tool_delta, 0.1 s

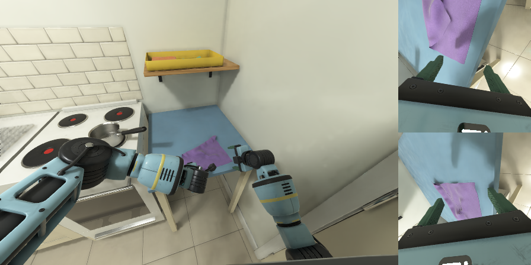R 180 558 456, -28 72 63, 22 69 -69, 96. L -37 578 365, -15 79 60, 26 61 -75, 89. Base. Head -3 40. Camera 1407, 0 64 77, 100 0 0

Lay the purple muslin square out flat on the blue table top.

R500545511500500501514 L499510507510501503504
